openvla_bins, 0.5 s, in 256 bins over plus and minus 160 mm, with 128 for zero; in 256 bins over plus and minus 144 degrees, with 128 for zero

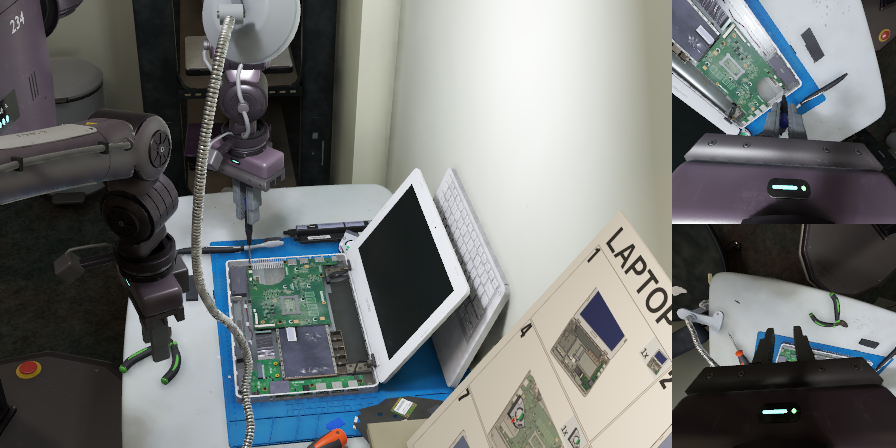R -224 146 1084, -4 81 59, -47 -54 70, 26. L -137 -17 1360, -3 81 59, -82 -36 44, 11. Base. Camera 916, 4 -81 -59

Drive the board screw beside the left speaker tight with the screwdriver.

128 128 128 128 128 128 61 129 128 128 130 82 95 0 128 128 128
